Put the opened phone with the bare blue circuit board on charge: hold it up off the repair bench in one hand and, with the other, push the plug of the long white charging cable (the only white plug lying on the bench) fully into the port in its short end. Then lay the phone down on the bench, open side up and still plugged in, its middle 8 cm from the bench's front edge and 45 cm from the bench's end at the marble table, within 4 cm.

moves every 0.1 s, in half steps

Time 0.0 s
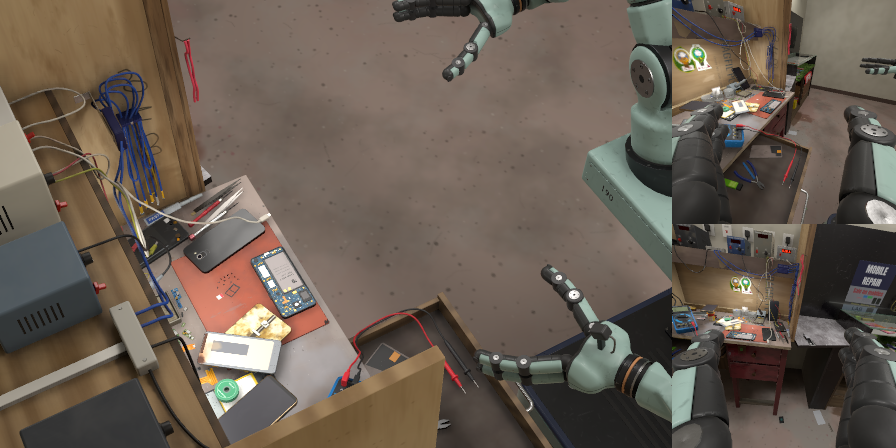C554 R535850618412510453452494588152t500408677i515590678m485590678e604755638 L565850463423519562560487579153t500592677i515409678m485409678e647753412

hold
R492502496502500499500t500504500i500497500m500497500 L495500503498500501500t500496500i500504500m500504500
R480504487504498495500t500507500i500493500m500493500 L488502510497502502500t500493500i500508500m500508500
R460508476508496490500t500510500i500490500m500490500 L476506518494502502500t500490500i500510500m500510500
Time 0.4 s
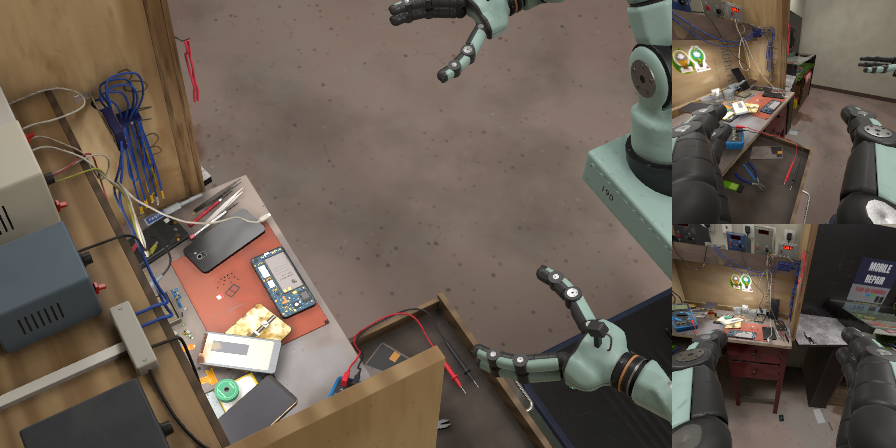C554 R533850617413512453452493587151t500412677i515586679m485586679e603755637 L564850464424519562561489579152t500588677i515414678m485414678e646753413

R444512465510494486500t500510500i500490500m500490500 L468508524489504502500t500490500i500510500m500510500
R431516457512492482500t500509500i500490500m500490500 L460510531486504504500t500491500i500510500m500510500
R426518453513492480500t500507499i500490499m500490499 L452512536484506505500t500493500i500510500m500510500
R422518451513492480500t500506499i500490499m500490499 L448514541483506507500t500494500i500510500m500510500
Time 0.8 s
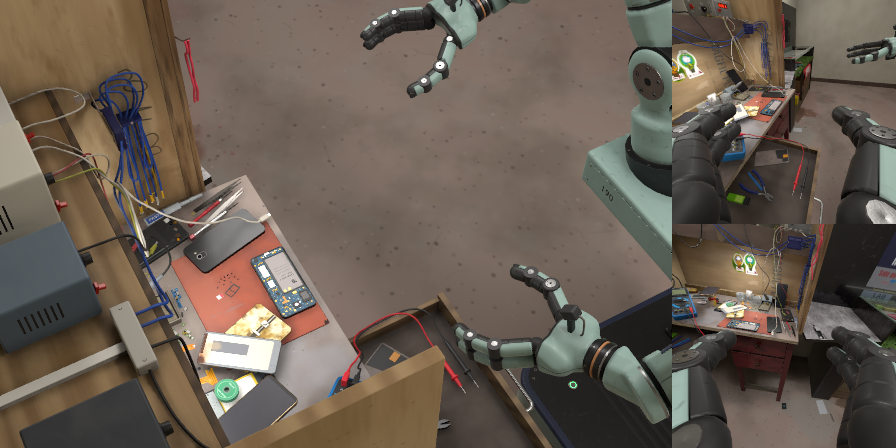C554 R517855607419528449445493583123t500425677i515571678m485571678e597751630 L554852471425522563564500577124t500575677i515429678m485429678e639754417

R422516451516492480500t500506500i500490500m500490500 L447512540482506505500t500494500i500511500m500511500
R423516452516492480500t500507500i500490500m500490500 L448512541482504505500t500493500i500511500m500511500
R423516452516492480500t500508500i500489500m500489500 L447512542483504507500t500493500i500511500m500511500
R422518451515492478500t500508500i500488500m500488500 L447514542483506507500t500492500i500511500m500511500
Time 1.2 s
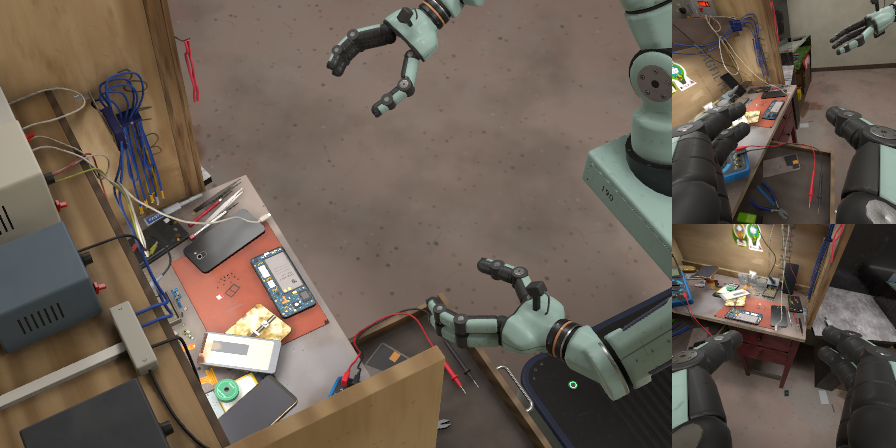C554 R501859596428544447438493578101t500434677i515558678m485558678e591749622 L542855480427527563567512573102t500567677i515442678m485442678e630756424

R421518449515494478500t500508500i500488500m500488500 L445514541482506505500t500492500i500511500m500511500
R422518451516494480500t500508500i500489500m500489500 L445512541482504505500t500491500i500511500m500511500
R422518451516492480500t500509500i500489500m500489500 L447512542483504507500t500491500i500512500m500512500
R422518451514492481500t500509500i500489500m500489500 L448512541483506507500t500491500i500512500m500512500
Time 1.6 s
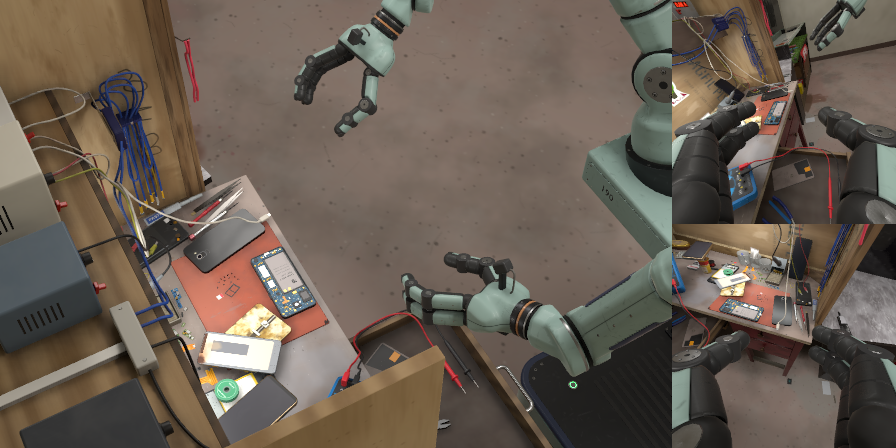C554 R484864586439560448433495574078t500444677i515544678m485544678e582751616 L531858490429532562570524567078t500556677i515456678m485456678e622758433

R423518452514492481500t500509500i500488500m500488500 L447512540482506505500t500491500i500512500m500512500
R426516453514494481500t500509500i500488500m500488500 L449512539482504505500t500491500i500511500m500511500
R424516454514494481500t500510500i500489500m500489500 L450510540483504507500t500490500i500511500m500511500
R425520451512494482500t500511500i500495500m500495500 L452512539483506507500t500489500i500506500m500506500
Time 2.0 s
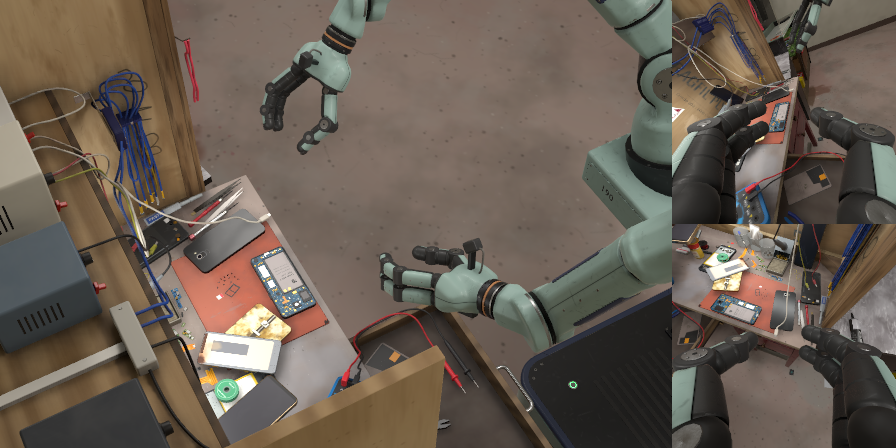C554 R468868576451572451428497569052t500456677i515531678m485531678e569757607 L520861498430537561571536560053t500544677i515469678m485469678e616760442

R426526450512494482500t500511500i500496500m500496500 L450512537483506507500t500489500i500506500m500506500
R431536450512494485500t500511500 L452512536484504505500t500489500i500504500m500504500
R439546451509496489500t500503499i500496499m500496499 L457510533486504504500t500489500
R451554458t500512496i500489497m500489497 L462508530486502504500t500494500
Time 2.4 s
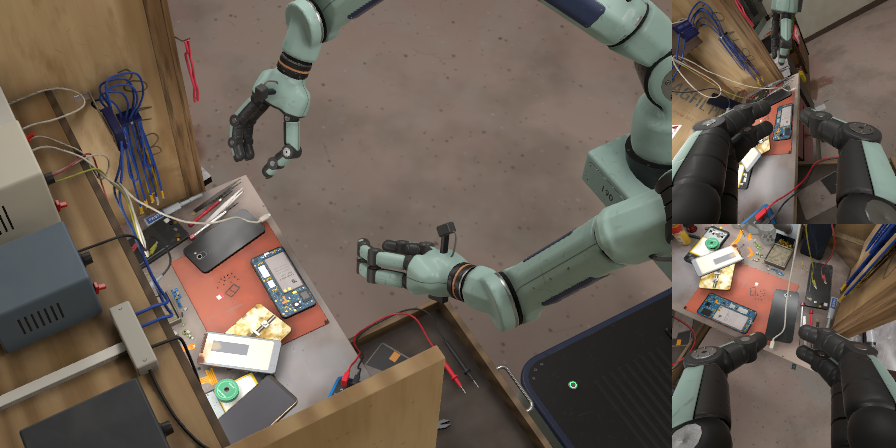C554 R455875567460580454425500566039t500466677i515528678m485528678e555768592 L511863505431540560572544554036t500532677i515474678m485474678e610764451

R464554464502500499500t500502500i500501500m500501500 L467508526488502503500t500497499i500502499m500502499
R474548472t500503500i500499500m500499500 L473506525491502504500t500497500i500501500m500501500
R480540477t500499502i500506502m500506502 L478504517492502503500
R485532481t500500501i500503501m500503501 L482504512494502502500t500498500
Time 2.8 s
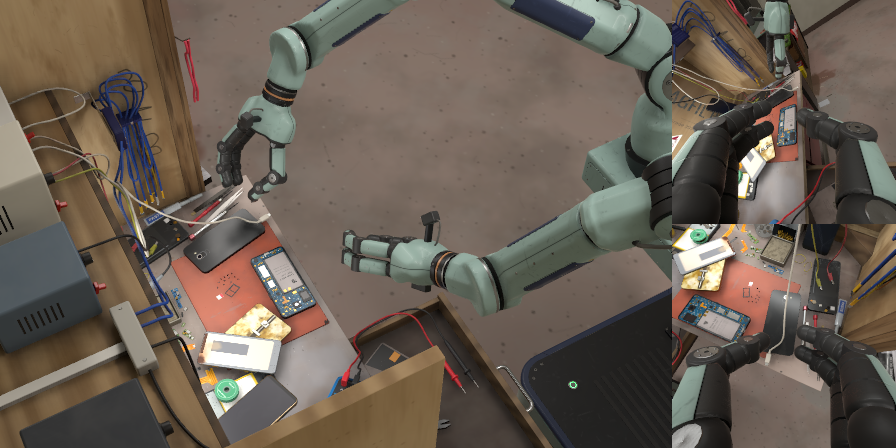C554 R448886560461580455425500566034t500470676i515527678m485527678e548778588 L504865510431543558572550548030t500527677i515475678m485475678e607766457

R490522488 L488502510497502502500
R494514492 L493502507
R498506497 L497500502498500501500
hold
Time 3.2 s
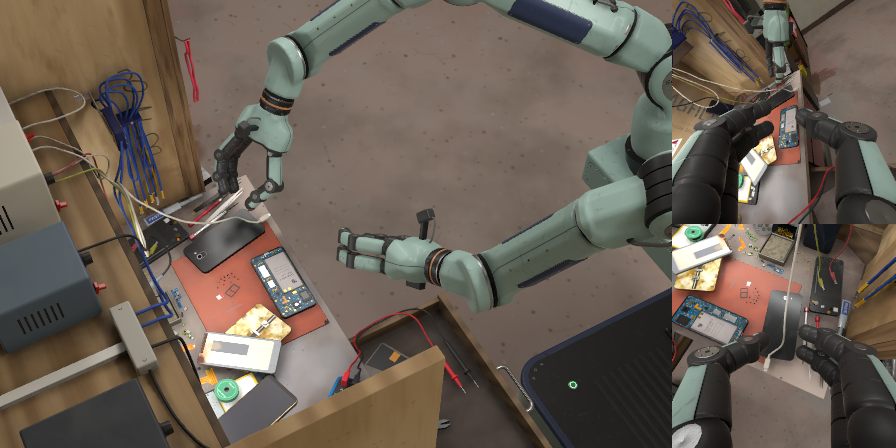C554 R447889558461580455425500566035t500470677i515528678m485528678e546781587 L503866511431543558572551547030t500527677i515475678m485475678e606767458

hold
hold
hold
R497508495502500499500t500503500i500497500m500497500
R491518489t500505500i500496500m500496500
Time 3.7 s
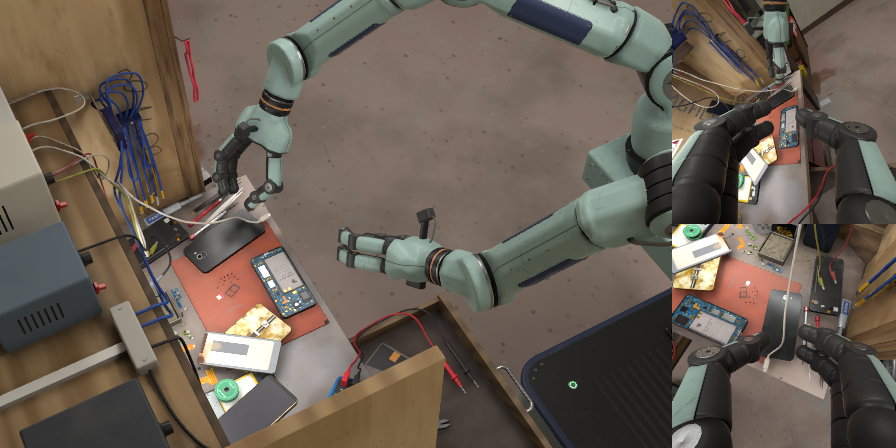C554 R447890558461580455425500566034t500471677i515528678m485528678e546781586 L503866512431543558572552547030t500527677i515475678m485475678e606767458

R485528481502500499500t500501500i500499500m500499500
R484534479502500499500t500504499i500497499m500497499
R487532480503500498500t500500501i500499500m500499500
R487526484t500503500i500498500m500498500
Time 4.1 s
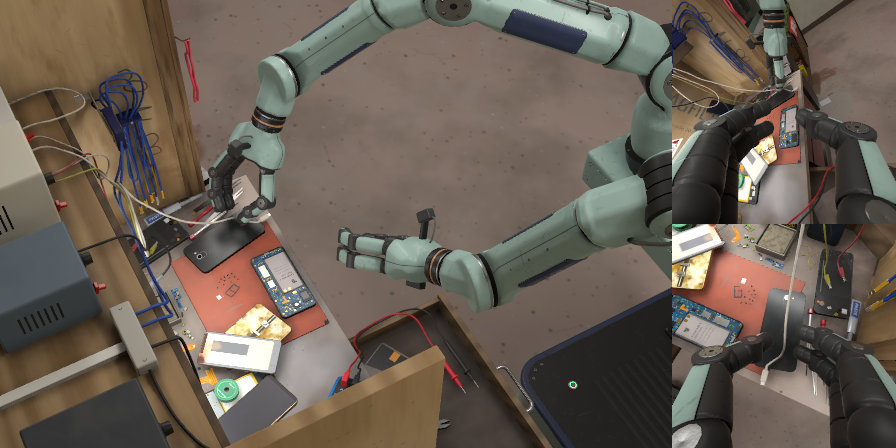C554 R443897554462582457425500566027t500474677i515524678m485524678e542788582 L503866511431543558572551547030t500527677i515475678m485475678e606767458

R490518488t500500501i500500501m500500501
R494512492t500504500i500497500m500497500
R498504497t500505500i500495500m500495500
Rt500506500i500495500m500495500
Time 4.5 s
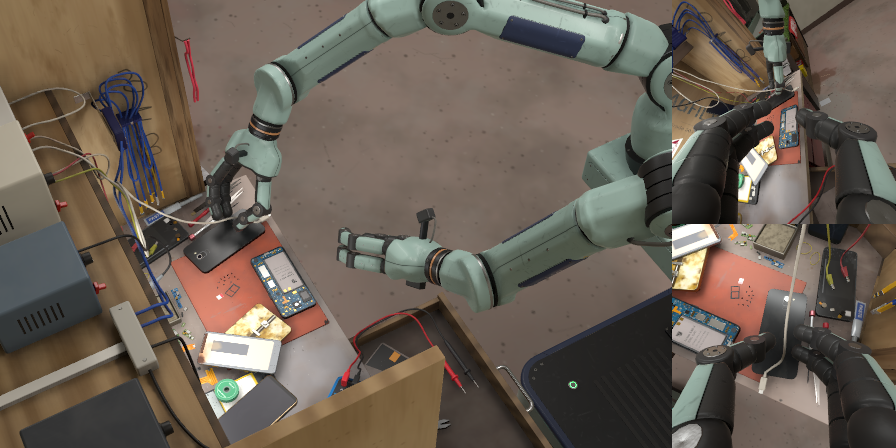C554 R442899552462582457425500566021t500478677i515522678m485522678e541791580 L503866511431543558572551547030t500527677i515475678m485475678e606767458

Rt500506500i500495500m500495500
R500500500t500505500i500495500m500495500
Rt500506500i500495500m500495500
Rt500506500i500495500m500495500
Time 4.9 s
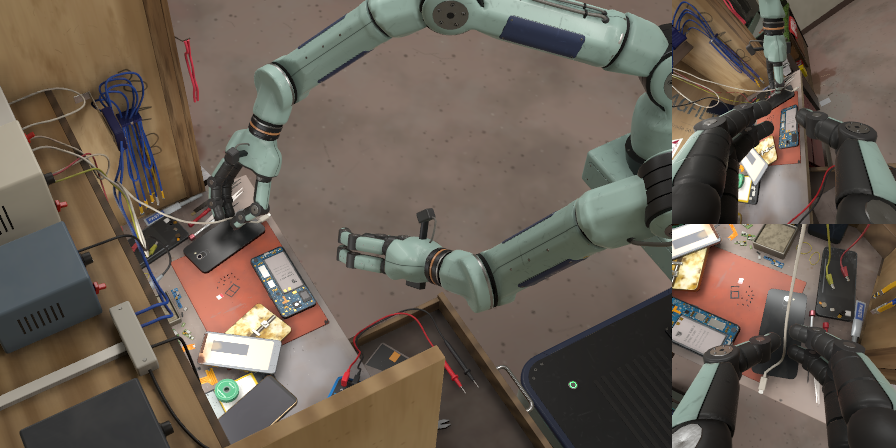C554 R442899552462582457425500566009t500485677i515516678m485516678e541791581 L503866511431543558572551547030t500527677i515475678m485475678e606767458

Rt500506500i500495500m500495500
Rt500505500i500495500m500495500
Rt500506500i500495500m500495500
Rt500506500i500494500m500494500
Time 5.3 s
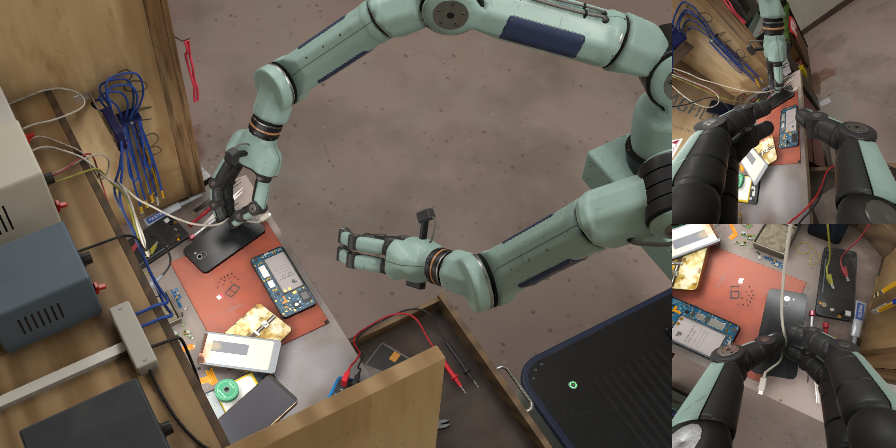C554 R442899552462582457425500566000t500490677i515511679m485511679e541791581 L503866511431543558572551547030t500527677i515475678m485475678e606767458

Rt500506499i500494499m500493499
Rt500502499i500493499m500492499
Rt500506497i500496498m500495498
Rt500509496i500495497m500494497 Lt500499500i500501500m500501500
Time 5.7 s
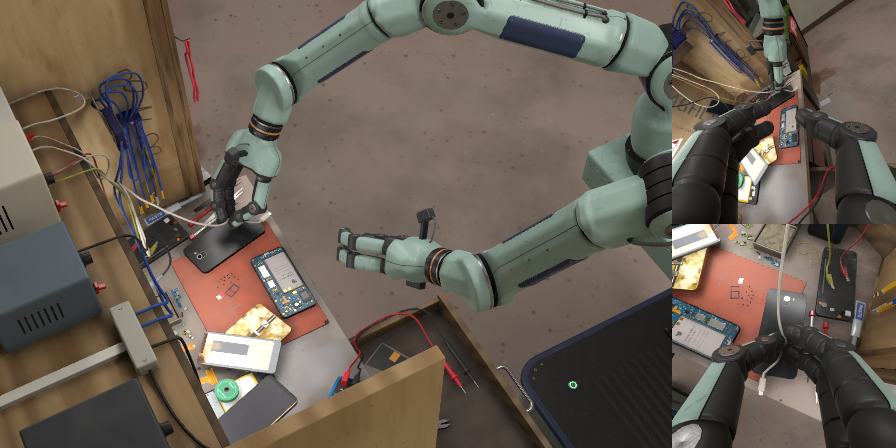C554 R442899552462582457425500566000t500490678i515508679m485509680e541791581 L503866511431543558572551547030t500527677i515475678m485475678e606767458

R500488500m500494497 L497500502499500503500t500498500
R500472500i500495498 L493502507498502508500t500493497i500506498m500506498
R503448498501502497500 L484506513495506515500t500498500i500502500m500502500
R507426493500502493500 L478508517494510523500t500495499i500504499m500504499
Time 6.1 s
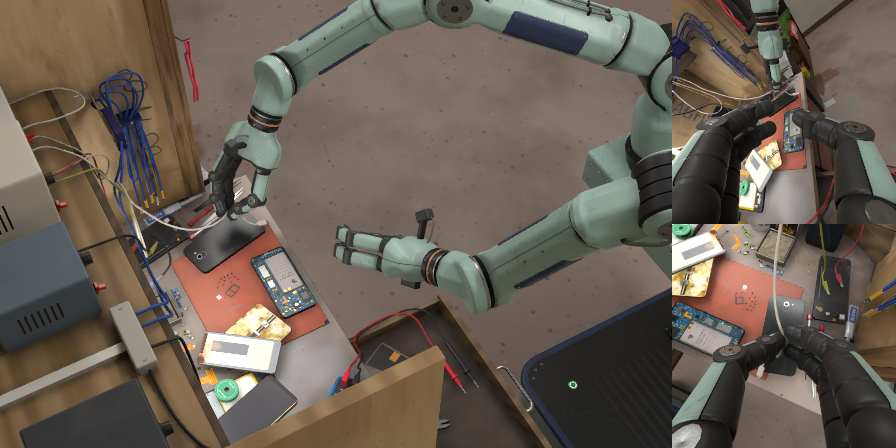C554 R442891552463582457425501566000t500491678i515509679m485510679e542787580 L500866514429539559569558544022t500523676i515478678m485478678e605769460

R516420485501504483500 L471510521493510529500t500490497i500507498m500507498
R526428478501506473500 L470512524492510532500t500502501i500499501m500499501
R532436472500508467500 L469510525492512532500i500497501m500497501
R535442470499508465500 L468510524492512532500
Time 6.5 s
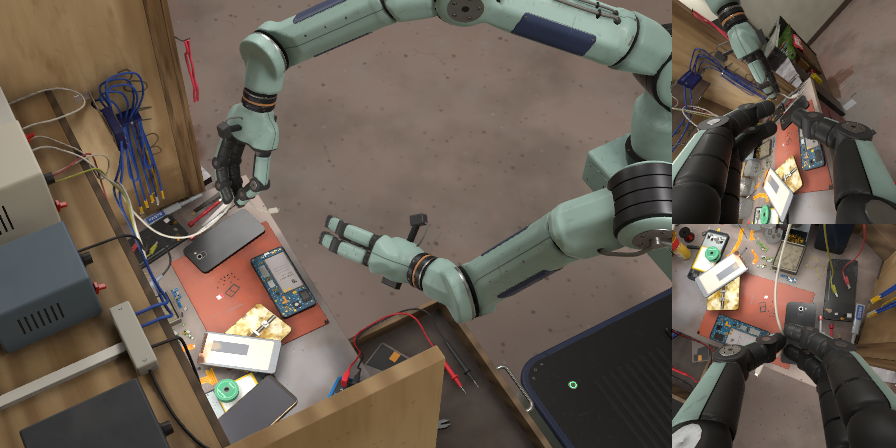C554 R448876547477588458430515570000t500491678i515509679m485510679e545779573 L493868519427527563557575534022t500523676i515479678m485479678e599779463

R533448471500506467500 L471510521493510529500
R528454474499506469500 L475508521493510526500
R523462477500504474500 L479506519495508522500
R520470482500504478500 L481506515496506519500
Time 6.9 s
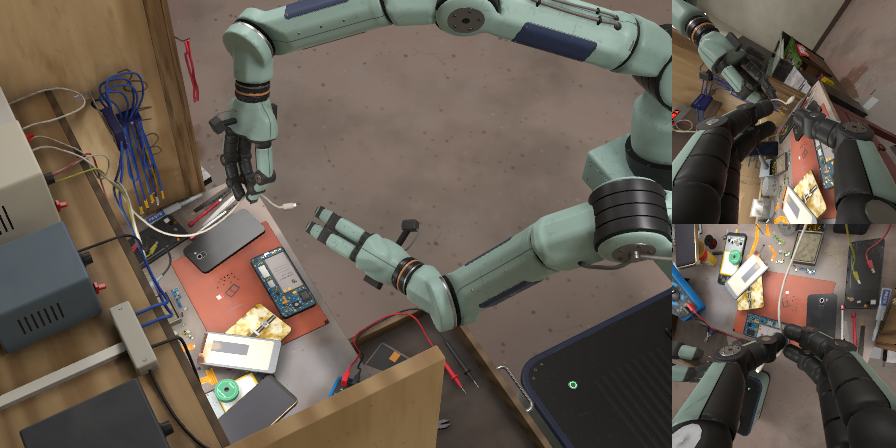C554 R454867542493591459437528573000t500491678i515509679m485510679e545780568 L488870523428516567545585527024t500524677i515478678m485478678e595789464

R517478486499502484500 L488504510497504514500
R512484490500502488500 L492504506498504508500
R506490494 L494500502499502506500
hold
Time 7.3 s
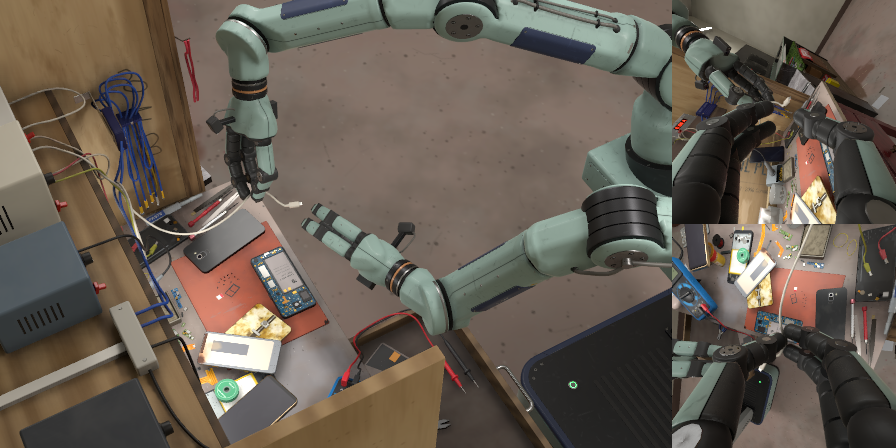C554 R456864540499591459441533574000t500491678i515509679m485510679e544782566 L486870524428513569540588525024t500524677i515478678m485478678e593794465

L500500500
hold
hold
R502498499 L500500500
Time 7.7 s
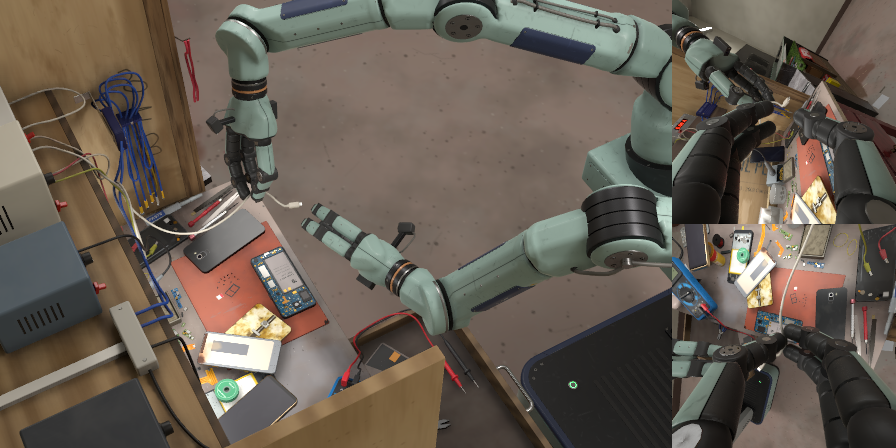C554 R456864540499591458441533574000t500491678i515509679m485510679e544782566 L486870525428513569540588525024t500524677i515478678m485478678e593794465

R505498497500498500500 L496502501504504502500
R508498494500496500500 L494506502509506503500
R509498492500494500500 L491512501515510505500
R511496491500494500500 L488514503519514504500
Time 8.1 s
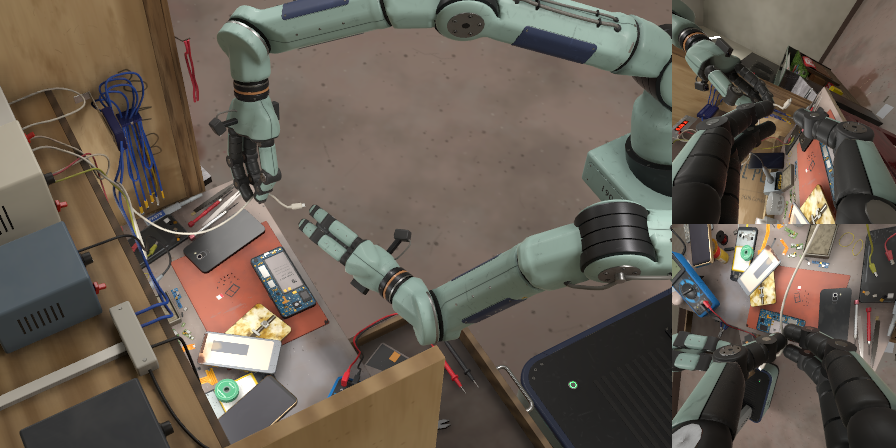C554 R458864539500591458438533572000t500491678i515509679m485510679e545781566 L485872525432506573539587529024t500524677i515478678m485478678e592800464

R512496492500494500500 L487514502520516506500
R511498491499494498500 L489514502519514507500
R509500492499494498500 L491512501516510506500
R508500494 L492508503514508503500
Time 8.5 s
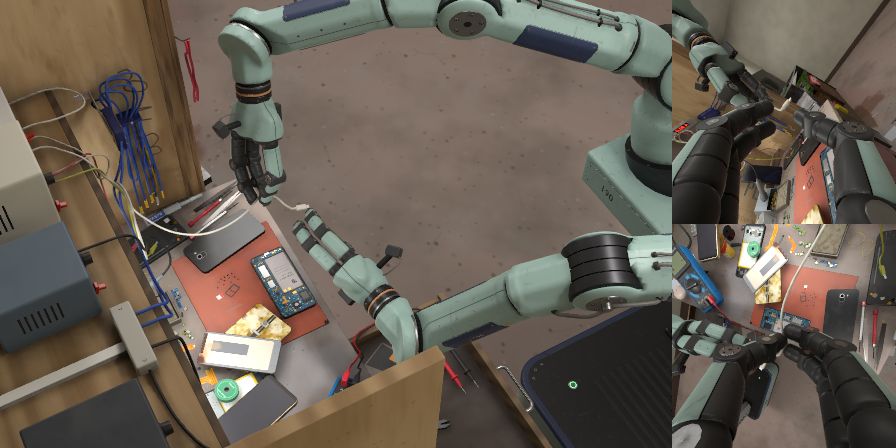C554 R460863537502591458436533569000t500491678i515509679m485510679e545780565 L483874526439494579539584537024t500524677i515478678m485478678e589817462

R507498496500496500500 L494506502509506503500
R505496497 L498504501507504503500
hold
hold
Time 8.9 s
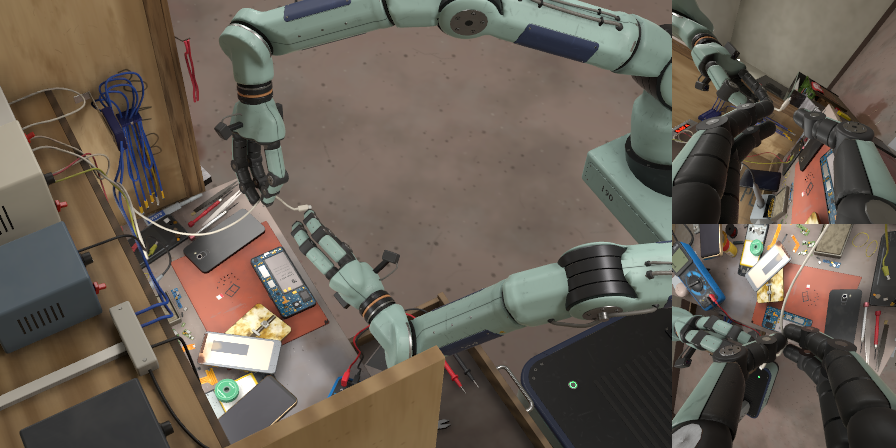C554 R461863537502591458435533568000t500491678i515509679m485510679e546779565 L482875526442490581539583539024t500524677i515478678m485478678e589823463

L500500500
hold
hold
L492500510499502503500t500499500
L484498520502504506500t500494498i500504499m500504499
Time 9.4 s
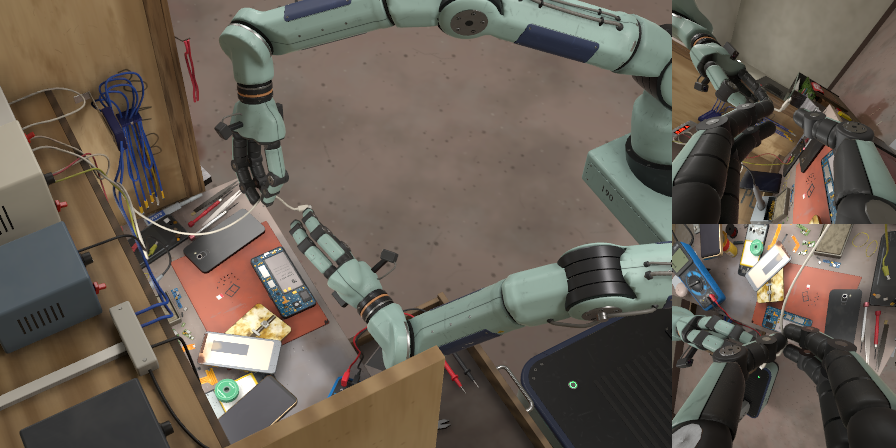C554 R461863537502591458435533568000t500491678i515509679m485510679e546779565 L481875527443489581539584539024t500523677i515478678m485478678e589825463

L479500526503504508500t500498500i500501500m500501500
L477500527501502509500t500496499i500503499m500503499
L483500521t500502501i500500501m500500501
L489500512501500504500
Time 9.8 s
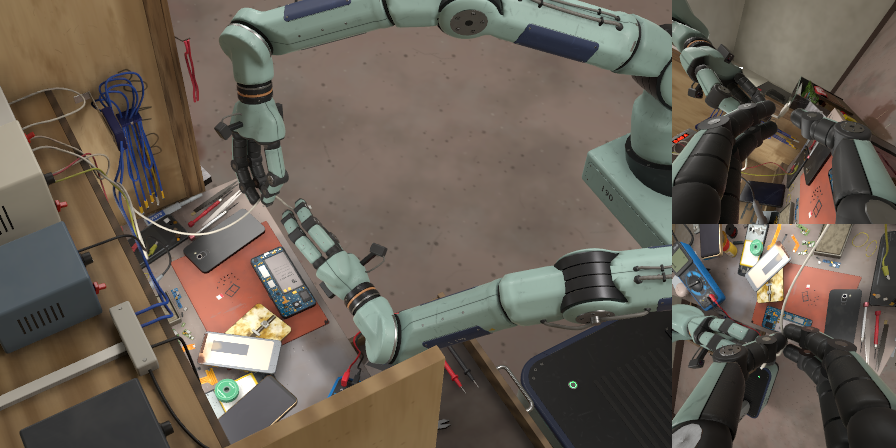C554 R461863537502591458435533568000t500491678i515509679m485510679e546779565 L477875532445486582535585539019t500521676i515480678m485480678e590836469

L494498506
hold
L500498500
Lt500498500i500503500m500503500
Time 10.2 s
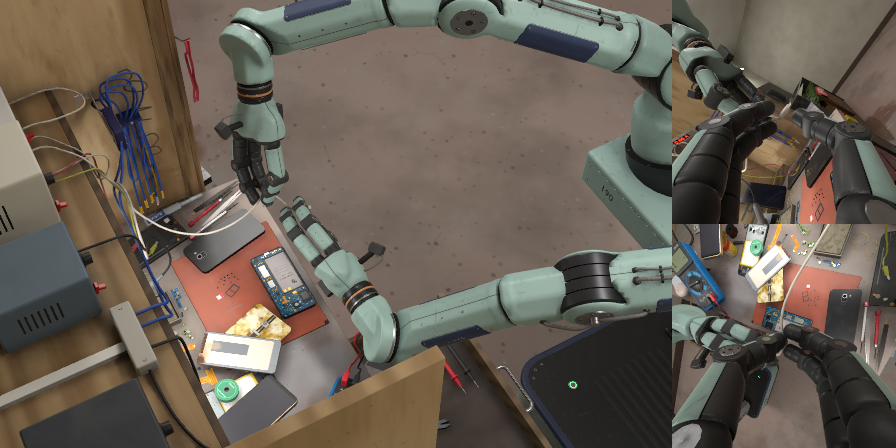C554 R461863537502591458435533568000t500491678i515509679m485510679e546779565 L477875533445485582534586539021t500522677i515479679m485479679e590838470

Lt500495500i500506500m500506500
Lt500495500i500506500m500506500
Lt500495500i500506500m500506500
Lt500495500i500506500m500506500
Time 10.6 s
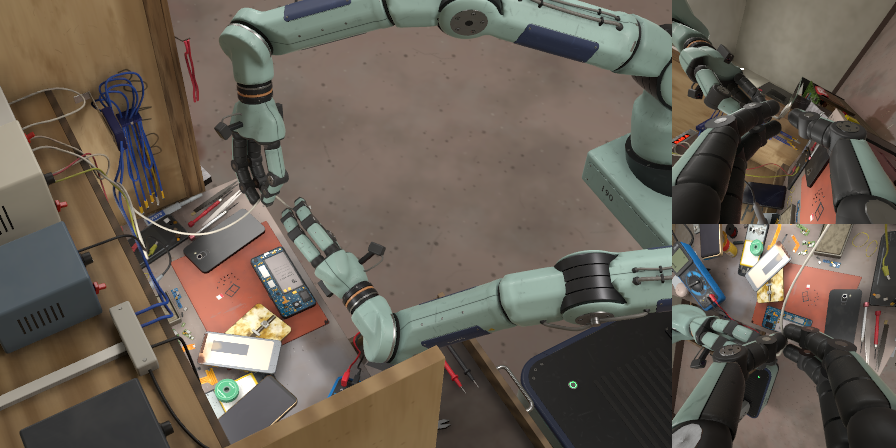C554 R461863537502591458435533568000t500491678i515509679m485510679e546779565 L477875533445485582534586539008t500516677i515486679m485486679e590838469

Lt500495500i500506500m500506500
Lt500495500i500506500m500506500
Lt500495500i500504499m500504499
Lt500494497i500506497m500506497
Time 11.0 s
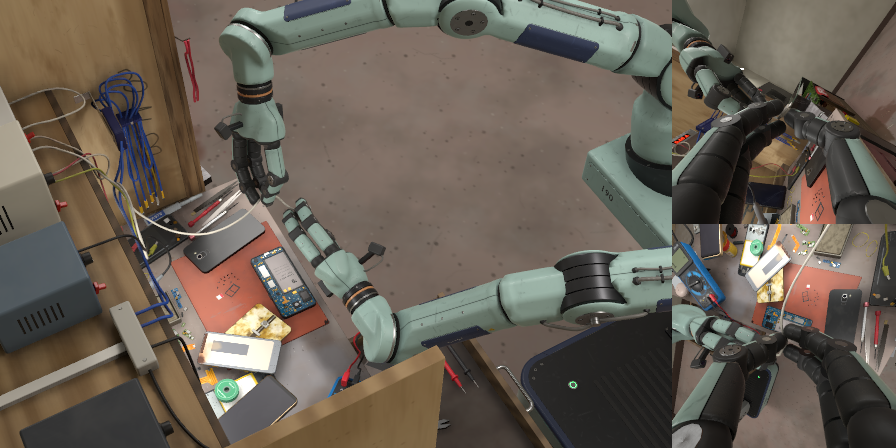C554 R461863537502591458435533568000t500491678i515509679m485510679e546779565 L477875533445485582534586539000t500511677i515491679m485493678e590838469

Lt500482490i500515492m500514493
Lt500473483i500524487m500521488
Lt500472482i500527485m500521488
Lt500473484m500519490
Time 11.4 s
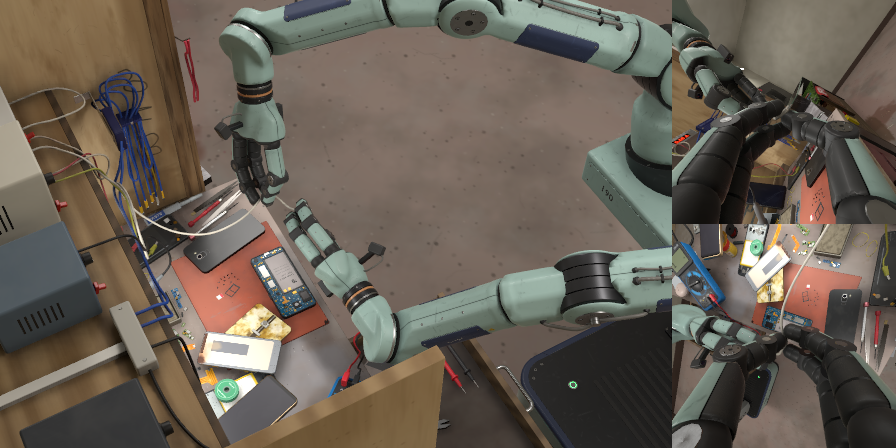C554 R461863537502591458435533568000t500491678i515509679m485510679e546779565 L477875533445485582534586539000t500507674i515492678m485499675e590838469

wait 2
Rt500504498i500499499m500498498
Rt500485500i500516501m500515500
Rt500470500i500528501m500527500
Rt500465500i500533500m500532500
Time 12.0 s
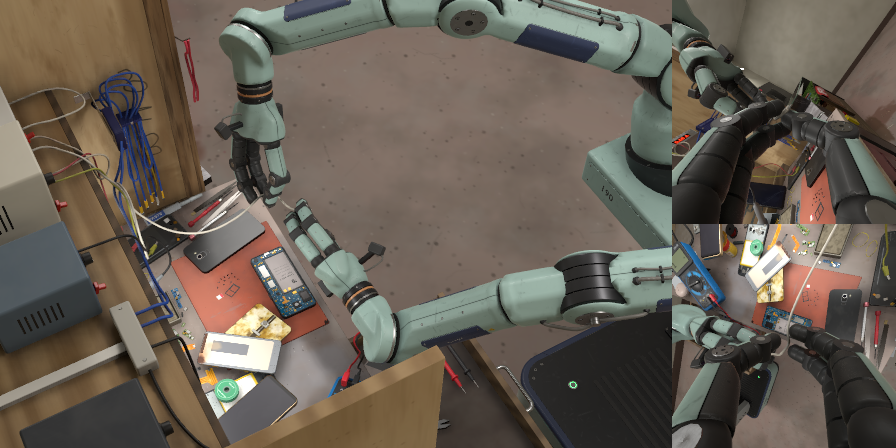C554 R461863537502591458435533568021t500478678i515521679m485522679e546779565 L477875533445485582534586539000t500507674i515492678m485499675e590838469

Rt500471499i500528499m500528499
hold
Rt500492499
hold
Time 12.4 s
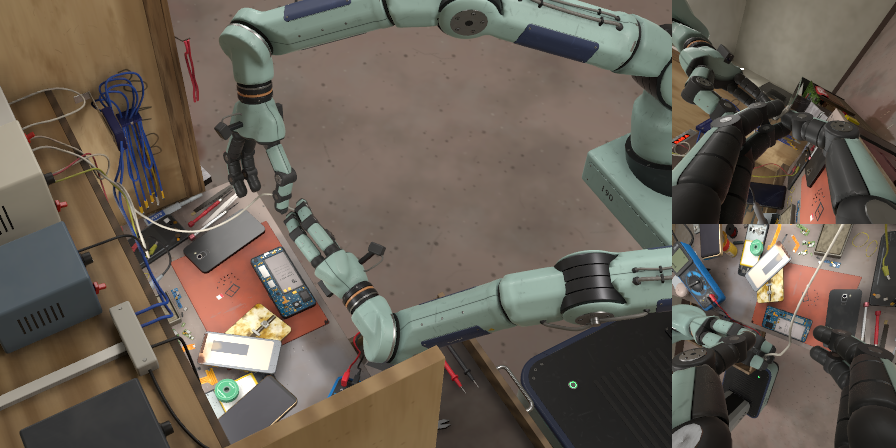C554 R461863537502591458435533568076t500450677i515548679m485549678e546779565 L477875533445485582534586539000t500507674i515492678m485499675e590838469

hold
hold
R501490504
R500474512
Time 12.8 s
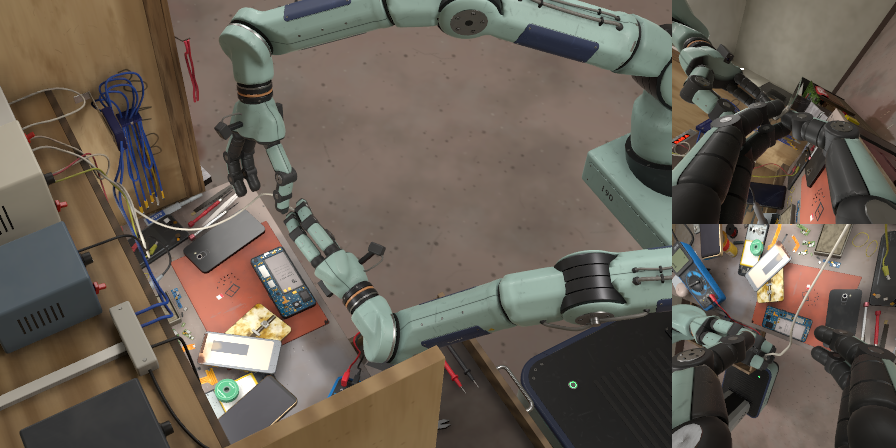C554 R461862537503591458435533568078t500449677i515549678m485550678e546779565 L476875533445485582534585539000t500507674i515492678m485499675e590838469

R501464516502506499500
R502468513503516498500
R503484505506524494500 L503502498
R507506496507532493500 L507504493
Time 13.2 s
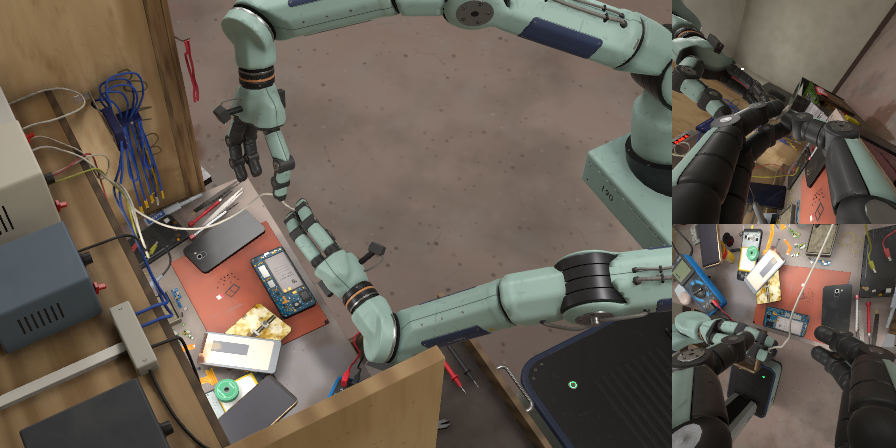C554 R461857540500591459441533573078t500449677i515549678m485550678e548774565 L477875533445485582534586539000t500507674i515492678m485499675e590838469

R507522488507536493500 L511508488
R507524486507536493500 L518510483t500475485i500528485
R506524487507534493500 L518510476
R506524487507536493500 L517510467499498498500
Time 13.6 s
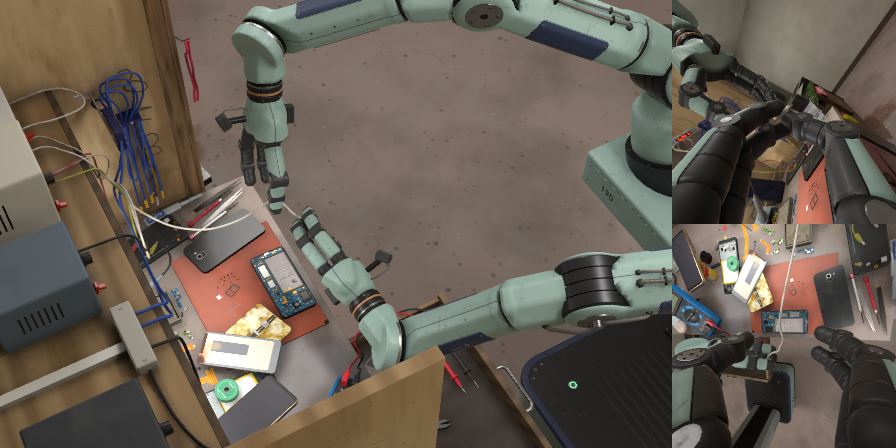C554 R462861537496594465466532589078t500449677i515549678m485550678e550771560 L480877529445485582534586539000t500507674i515492678m485500675e590835466

R507526488507536493500 L511510459495494496500
R507524486507536493500 L500500452492490496500
R507524486507534493500 L490496449492490496500
R506524487507534493500 L488496448491488494500
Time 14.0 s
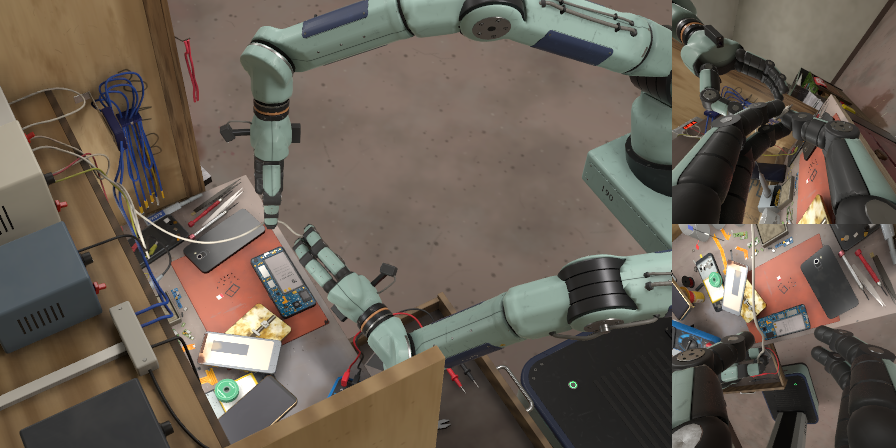C554 R464867535493596471493528596078t500449677i515549678m485550678e552770553 L480878520439490579534586538000t500507674i515492678m485500675e590827459

R506524487507536493500 L488496448491488494500
R507524486507536493500 L486492449491488494500
R507524486508536494500 L486494449491488494500
R507526486507536493500 L486494449491488494500
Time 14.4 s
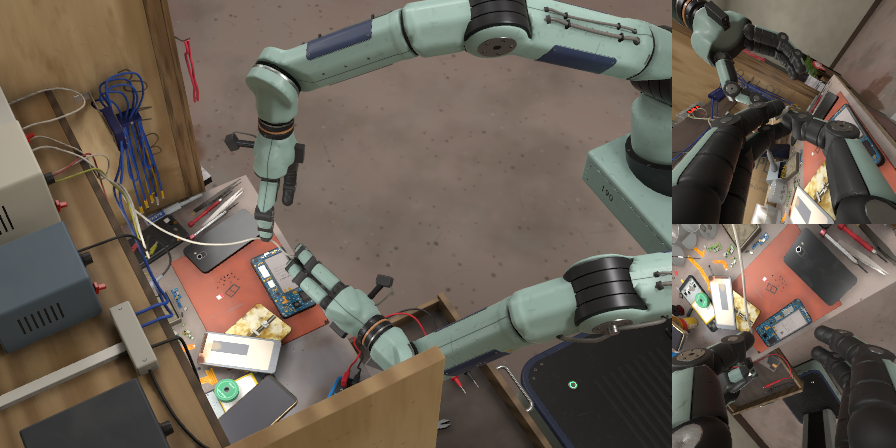C554 R465872532491597479520523595078t500449677i515549678m485550678e553771544 L477877508432498573535587535000t500507674i515492678m485500675e590819455

R506528487507534493500 L488494448491488494500e502468489
R503532486507534493500 L485494448491488494500
R502536484507536493500 L487496451492488496500
R503538483507536493500e501536454 L488494453492488496500
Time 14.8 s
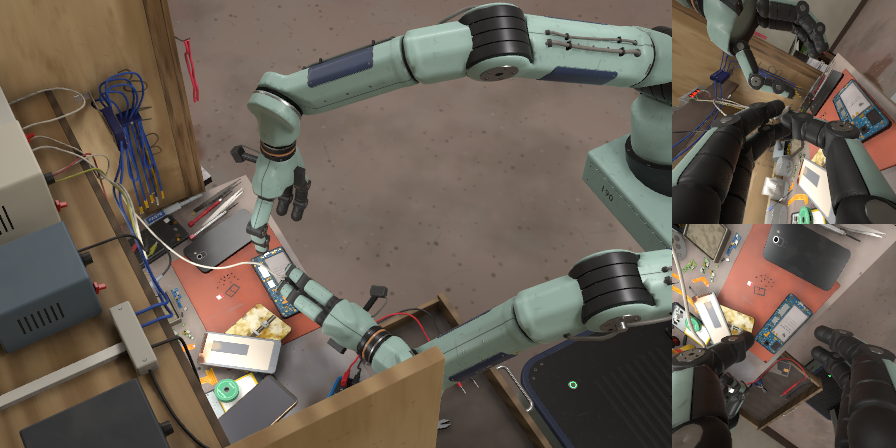C554 R466878530492599485542517589078t500449677i515549678m485550678e553777536 L474876499427504568536587533000t500507674i515492678m485500675e591814452

R503538486507536493500e502538456 L489496457492490496500
R503538486507534493500 L488494460492490496500
R502540484507534493500 L490496463492490496500
R502540484507536493500 L491496468495492496500
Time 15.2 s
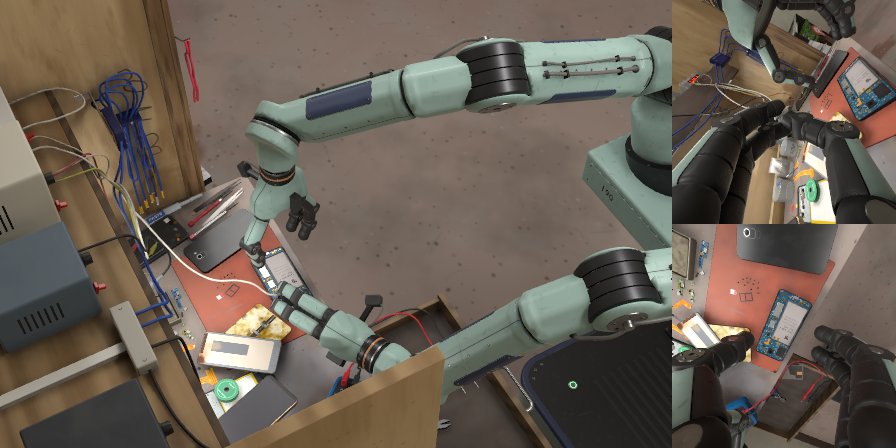C554 R466887526495600493568509573078t500449677i515549678m485550678e552786528 L471875488422511561536588530000t500507674i515492678m485500675e592809450

R503538486506534494500 L491496472496492498500
R502534489507530496500 L493498476496494498500
R502530489505526497500 L496498479496494498500
R501524490504522495500 L495498482496496498500t500475486i500528484
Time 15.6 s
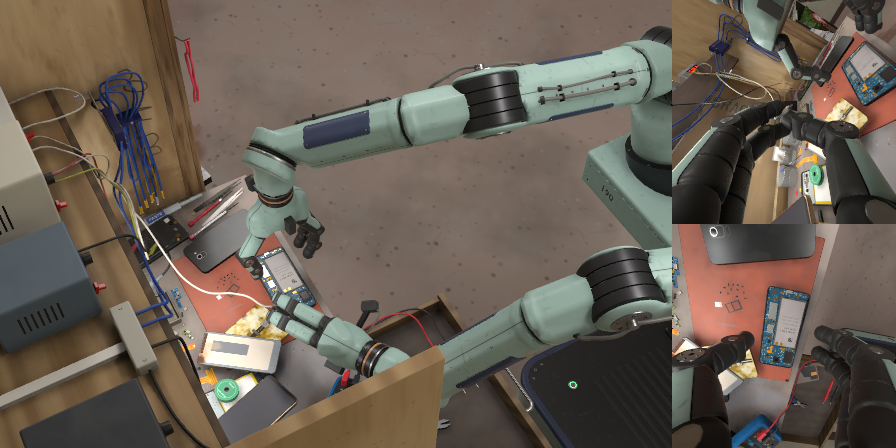C554 R467895524498600498583503556078t500449677i515549678m485550678e552795523 L469875483419514557536588530000t500507674i515492678m485500675e593807449

R500518493502516496500 L497498488496496498500
R501514497502512499500 L496498491
R501506497502508499500
hold
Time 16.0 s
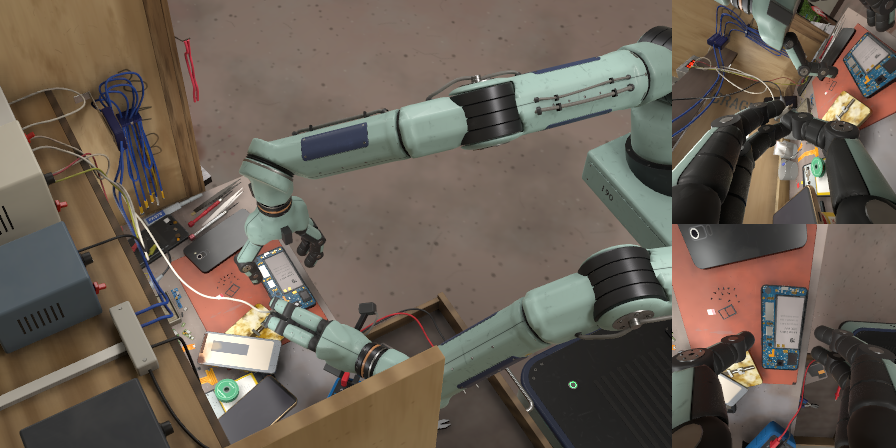C554 R467898523500600500588500548078t500449677i515549678m485550678e551799522 L469875481418515555536589529000t500508674i515492678m485500675e593806448

L500500500
hold
L502498499
hold
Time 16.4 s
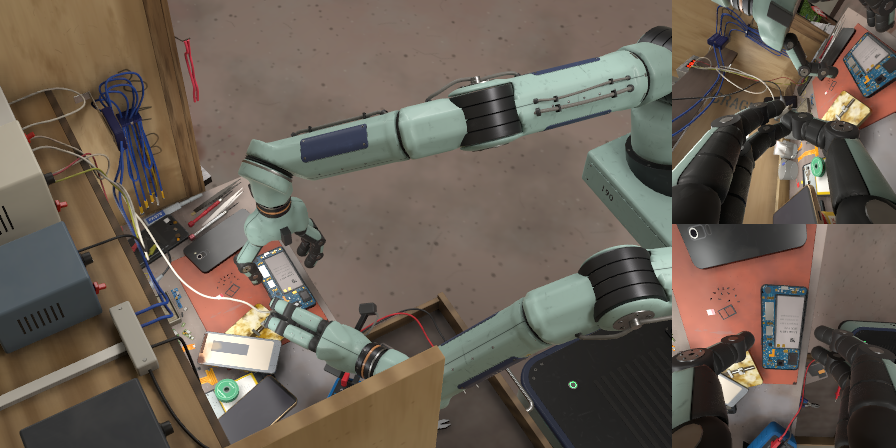C554 R467898523500600500588500547078t500449677i515549678m485550678e551799523 L469875481418515555536589529000t500508674i515492678m485500675e593806448

hold
hold
R500510500
R498522501
R497532499
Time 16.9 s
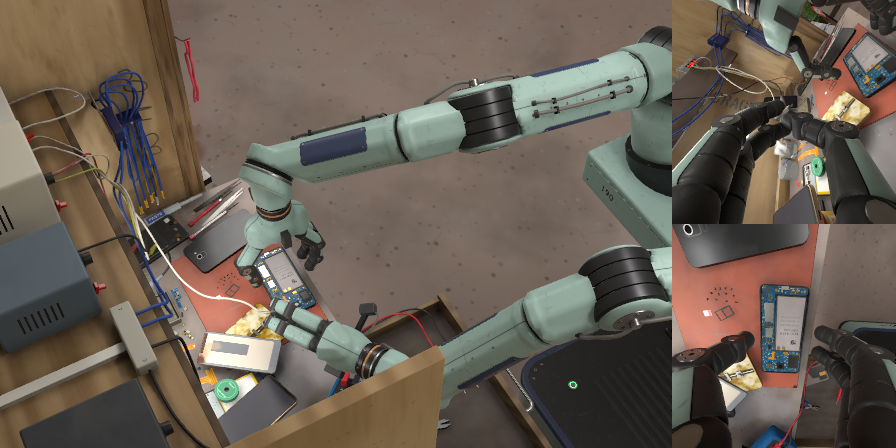C554 R466901523500600500588500547078t500449677i515549678m485550678e550801523 L469875481418515555536589529000t500508674i515492678m485500675e593806448

R496536501
R498532501
R498522501 Li500529483
R499510498
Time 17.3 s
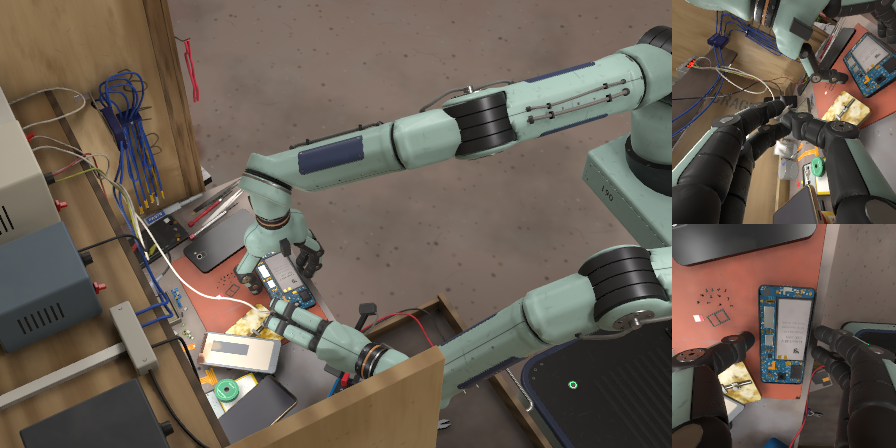C554 R466906523500600500588500547077t500450677i515549678m485550678e549805523 L469875481418515555536589529000t500508674i515493677m485500675e593806448

R503504501 L500500500
R509504506
R518504510
R532504515
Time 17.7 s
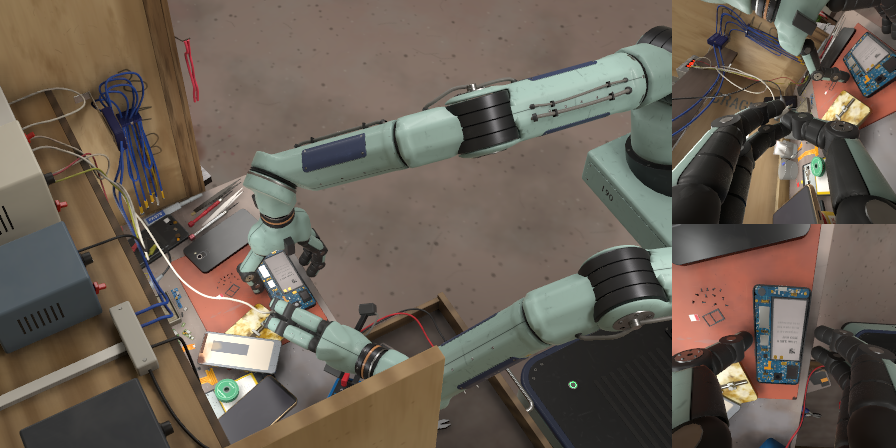C554 R468907524499600500588501547080t500447677i515549678m485550678e550803522 L469875480418515555536589529000t500508674i515493677m485500675e593806448

R540504521
R540504521t500503500
R535502520t500505500
R527502516
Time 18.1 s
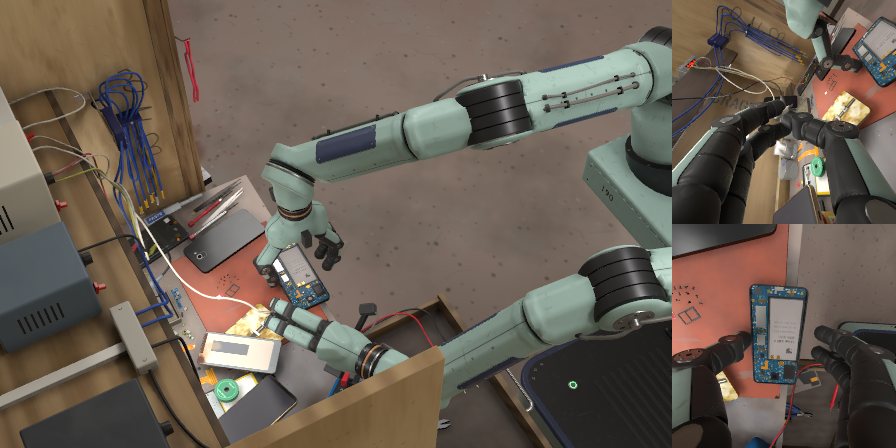C554 R474907527499600500588501547081t500446677i515549678m485550678e553795520 L469875481418515556536589529000t500508674i515493677m485500675e593806448

R518502510t500506500
R507504503t500506500
R497502499
R497498499t500505500
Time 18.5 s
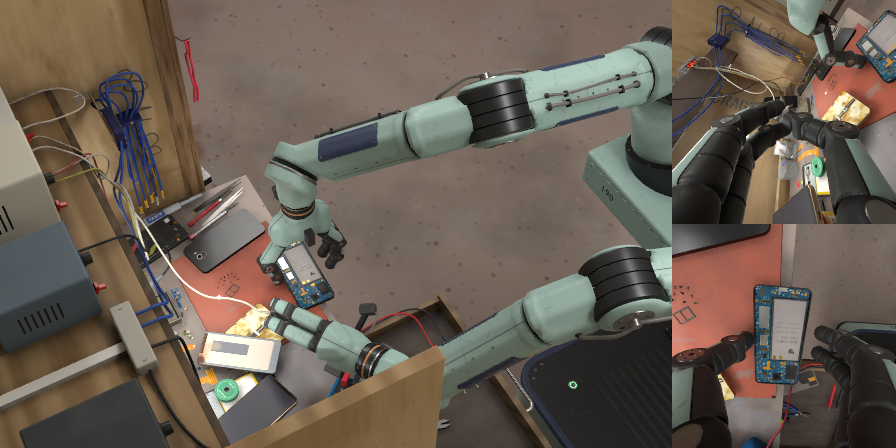C554 R476906528499600500588501547077t500449677i515549678m485550678e554794520 L469875481418515555536589529000t500508674i515493677m485500675e593806448

R497494499
R500492500
R500496500500498500500
hold
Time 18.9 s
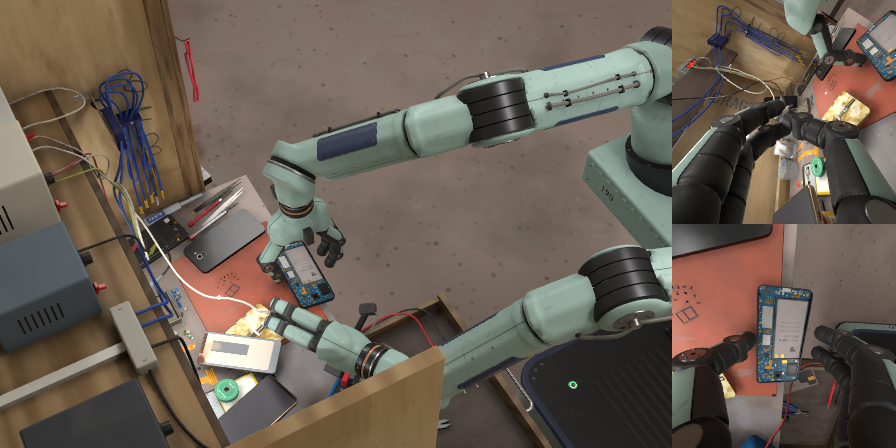C554 R476905528500600500588500548075t500452677i515549678m485550678e554794520 L469875481418515555536589529000t500508674i515493677m485500675e593806448

Rt500499500
hold
Rt500498500
Rt500498500
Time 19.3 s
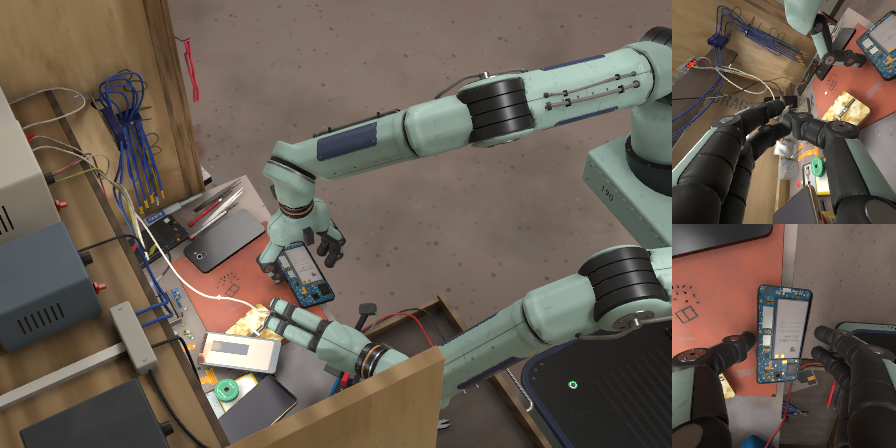C554 R476906528500600500588500548076t500451677i515549678m485550678e554794520 L469875481418515555536589529000t500508674i515493677m485500675e593806448

Rt500498500
Rt500498500i500501500m500501500
R502500499498502504500t500497500i500503500m500502500
R501504497496502508500t500497500 Lt500476487
R502506496493504514500m500502500
